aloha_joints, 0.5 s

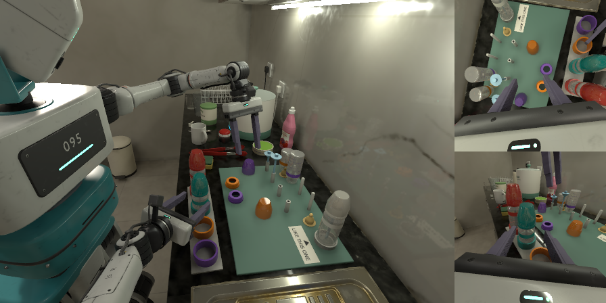R joints 86 24 -123 123 -34 -28 -62, 348 146 100, 23 92 -31, 95 -28 -11, 74. L joints 87 69 -70 98 -84 90 -25, 496 344 191, 22 -21 -95, -81 -58 -5, 68. Torso joints 385. Base. Camera 498 -359 589, -9 86 -51, 99 12 3
[1.521, 1.197, -1.228, 1.710, -1.468, 1.569, -0.430, 0.53, 1.504, 0.426, -2.140, 2.141, -0.593, -0.484, -1.074, 0.57, 0.385, 0.000, 0.000, 0.000]

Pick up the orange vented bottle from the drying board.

[1.454, 1.127, -1.192, 1.267, -1.475, 1.391, -0.592, 0.53, 1.483, 0.580, -2.011, 2.184, -0.591, -0.396, -0.946, 0.60, 0.385, 0.000, 0.000, 0.000]
